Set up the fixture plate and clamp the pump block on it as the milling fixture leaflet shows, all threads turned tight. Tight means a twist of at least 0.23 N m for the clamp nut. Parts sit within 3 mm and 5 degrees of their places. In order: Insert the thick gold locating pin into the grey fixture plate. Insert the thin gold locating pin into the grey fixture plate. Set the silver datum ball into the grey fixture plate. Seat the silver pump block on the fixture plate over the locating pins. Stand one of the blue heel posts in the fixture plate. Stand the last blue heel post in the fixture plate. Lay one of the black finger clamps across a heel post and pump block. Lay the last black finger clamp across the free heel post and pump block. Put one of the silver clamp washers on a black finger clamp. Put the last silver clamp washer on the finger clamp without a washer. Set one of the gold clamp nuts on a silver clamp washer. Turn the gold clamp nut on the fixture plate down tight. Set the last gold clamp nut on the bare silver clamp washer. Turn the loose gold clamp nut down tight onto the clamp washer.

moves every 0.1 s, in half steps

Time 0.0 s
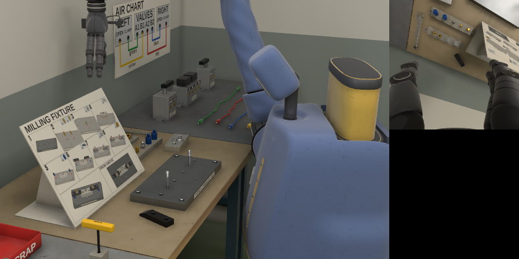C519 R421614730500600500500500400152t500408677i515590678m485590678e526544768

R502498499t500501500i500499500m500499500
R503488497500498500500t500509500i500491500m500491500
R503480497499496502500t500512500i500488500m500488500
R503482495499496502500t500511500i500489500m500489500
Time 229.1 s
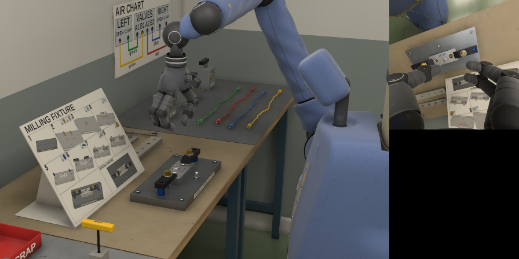C519 R486642657500600500438500422043t500466661i515532661m485531661e555551750

R481546472500430500500i500491498m500491498
R483550472499418502500
R484554475499414502500t500502500i500495500m500495500e483504479
R485560479499414502500t500503501i500496500e485504477
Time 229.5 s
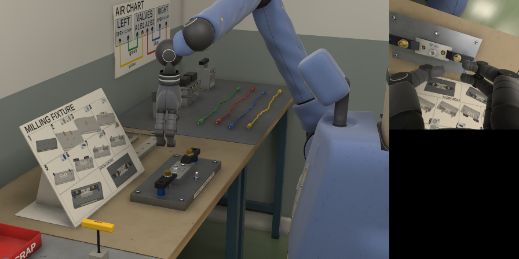C519 R482654651501600501494501400031t500471658i515525660m485524660e551552744

R487562480499414502500t500504501e483506479
R490572483500424500500t500504500i500500499e476512483
R493574486500438500500t500505498i500498499m500498499e472514488
R494562490499464502500t500501499m500499499e472516497
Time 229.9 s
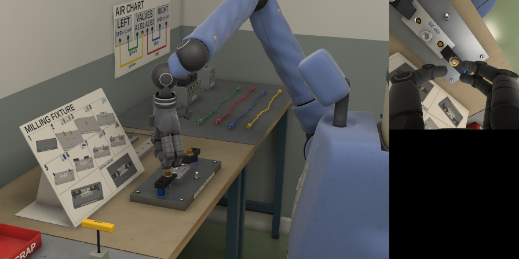C519 R480669648501600501545501411024t500476658i515523659m485522660e547553739

R499544496498486501500t500502498i500496499m500496498e476514504
R502526499t500500501i500500501m500499500e483510508
R502514499i500501501m500501501e488508505
Re491506502
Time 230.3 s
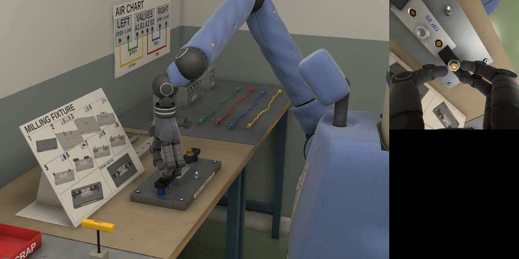C519 R480675648501600500547500412023t500476658i515522660m485521660e544555740

R501502498
hold
hold
hold
R502502499t500505500i500495500m500495500
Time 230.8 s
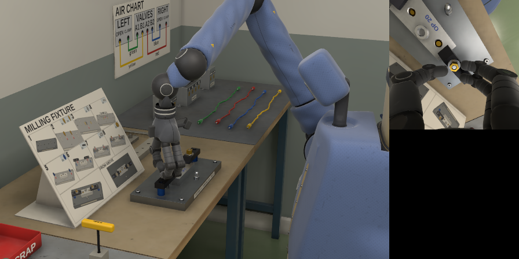C519 R480675648500600500547500412024t500476659i515522660m485522660e544555740

R502504499
R502504499t500505500i500495500m500495500
Rt500503500i500500499m500495500
Rt500503500i500500499m500495500
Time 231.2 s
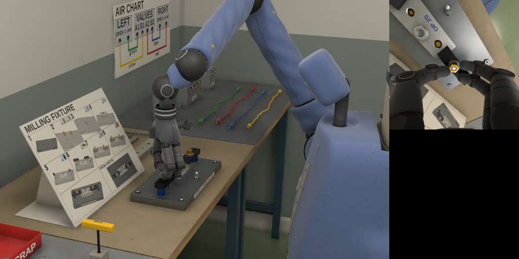C519 R480676648500600500547500412015t500481658i515520661m485517660e543556740

Rt500497500m500495500
Rm500495500
Rm500495500
Rm500495500
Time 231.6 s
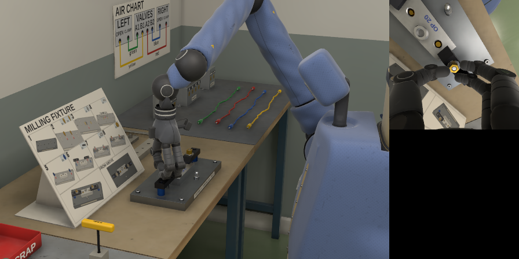C519 R480676648500600500547500412013t500480657i515520660m485511660e543556740

Rt500502500i500498499m500498499
R501498498502502501500t500509497i500492497m500495496
R501498498502504501500t500515493i500488494m500491493
R500498500500520500500t500514492i500486493m500490493
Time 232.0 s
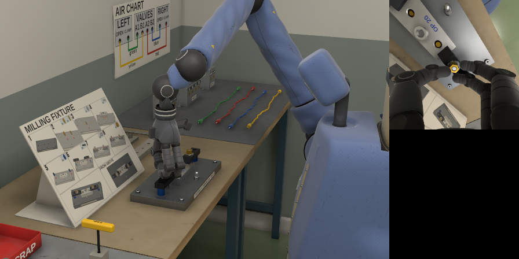C519 R480676649500600501546501411008t500482657i515520660m485505657e543556739

R500498500500536500500t500514492i500484493m500492496
R502500501500546500500t500514492i500483492m500496499
R502498501500550500500i500482492m500497501e484512512
R504500501500550500500t500514492m500498500
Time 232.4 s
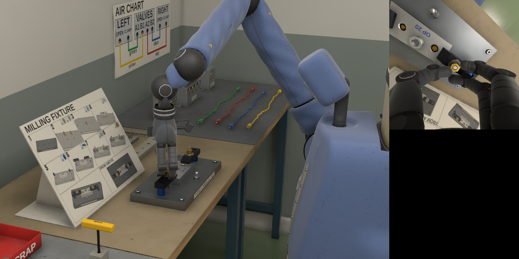C519 R479676649501600500517500401003t500484657i515522662m485499654e540558743

R506500500502532501500i500481490
hold
hold
R503498497500500500500
